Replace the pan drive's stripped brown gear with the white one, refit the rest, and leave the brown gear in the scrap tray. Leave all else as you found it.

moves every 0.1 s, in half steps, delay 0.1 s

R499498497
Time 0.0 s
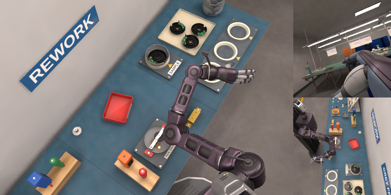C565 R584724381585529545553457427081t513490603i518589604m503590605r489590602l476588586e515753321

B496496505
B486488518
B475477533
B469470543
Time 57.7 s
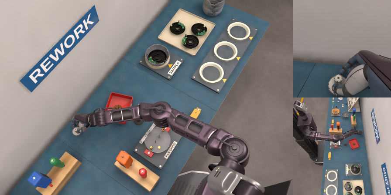C565 R399788341453579461435500576013t512521604i513558605m505536562r492534556l482533550e501740338

Rt500503500i500494500
Rt500503500i500494500
Rt500504500i501494500
Rt500502500i500497500
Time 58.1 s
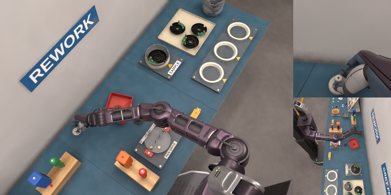C565 R399787341453579461435500576006t513525604i513551606m505536562r492534556l482533550e501740338

R500500497t501504499i501495498m500500499r500500499
Rt501507498i502492497m500500497r500500497l501500498
Ri501492497
Rt500509498i501492498m500500497
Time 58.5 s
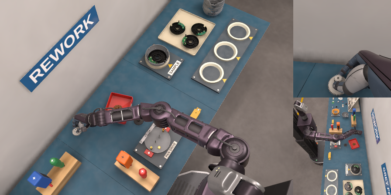C565 R399788341453579461435500576005t513525605i514549605m505536561r492534554l482533549e501740337

Rm500500497r500500498l500500498
Rr500500498
R502496499i501491497m500500497r500500498l500500498
R500484497
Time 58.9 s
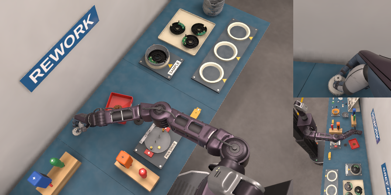C565 R399788341453579461435500576004t513526605i513549606m505536558r492534552l482533547e501740337

R500470497t501508498m500500498r500501498l501501498
R500454497
R502444499
R502438499
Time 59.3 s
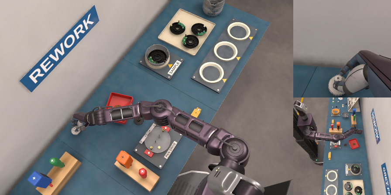C565 R399782341453579461435500576004t512526605i513549606m505537555r492534549l483534545e502737339

R502440496m500501499r500501499l499501499e505464515
R500462497
hold
hold
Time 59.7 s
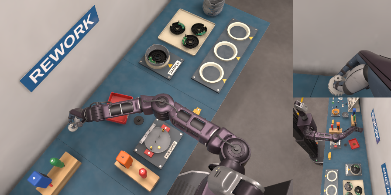C565 R399771341453579461436499576005t512526605i513549606m505537554r492535549l482535544e503731342

B499500499
B493500489
B482501472
R507494496 B471502455
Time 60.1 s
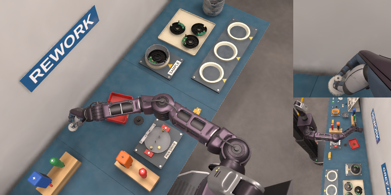C565 R400772342453579461436500577005t512526605i513549606m505538554r492535548l481535543e504731342

B464503446
B464503445
B470502454
B481501469
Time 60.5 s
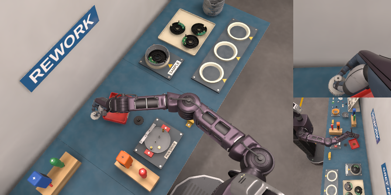C565 R428770356447579469448499586005t512526605i513549606m505538554r492535548l481535543e530731341

hold
hold
hold
hold
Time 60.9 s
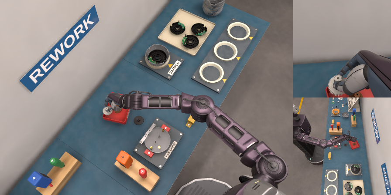C565 R438771360446579471453500588005t512526605i513549606m505538554r492535548l481535543e539731340

hold
hold
hold
hold
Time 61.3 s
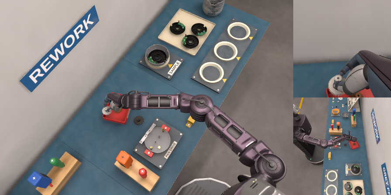C565 R438771360446579471453500588005t512526605i513549606m505538554r492535548l481535543e539731340

hold
R531496476500492500500
R561492456500482500500
R579492450500478500500
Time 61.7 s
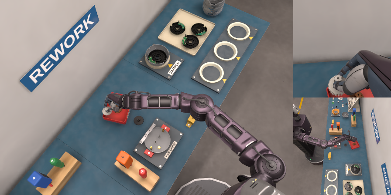C565 R439771358446579470451500587005t512526605i513549606m505538554r492535548l481535543e542731342

R577492448500478500500
R576494447498478499500e577492534
R574492446498478499500e572490527
R577492445498478499500e573492523
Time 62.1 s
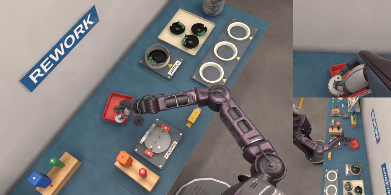C565 R456770348451579463439499579005t512526605i513549606m505538554r492535548l481535543e559731351

R576492447500478500500e567492518
R576494447498476499500t502508498i501492498
R576492447498476499500
R573494447498478499500
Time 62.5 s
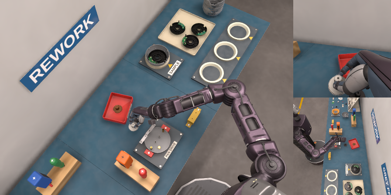C565 R472768337458579456427500568005t513526605i513549606m505538554r492535548l481535543e573729355

R572496449500480500500
R562500455500486500500
R552504462498492499500
R541508469498496499500
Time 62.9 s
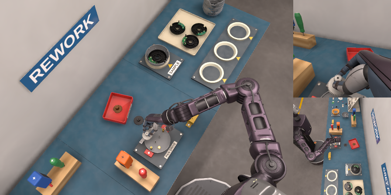C565 R486768327464579451419499558005t513526605i513549606m505538554r492535548l481535543e586729356

R535508474e528498499
R522504481
hold
R500500497
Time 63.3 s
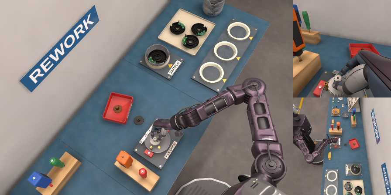C565 R494769322465579450418500557005t513526605i513549606m505538554r492535548l481535543e591729356

hold
hold
hold
R498504499
R498508499
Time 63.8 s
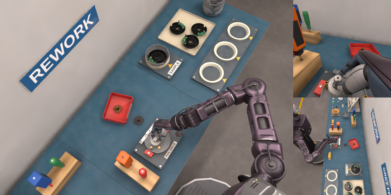C565 R494769322465579449418500557005t513526605i513549606m505538554r492535548l481535543e591729356

R500510500
R500510500
R500510497
R500510497
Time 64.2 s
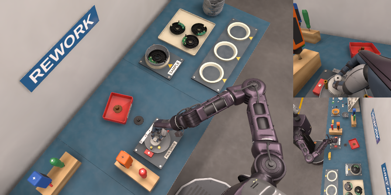C565 R494771323465579449418500557005t513526605i513549606m505538554r492535548l481535543e591730356

hold
hold
hold
R500510497t500509497i501492497
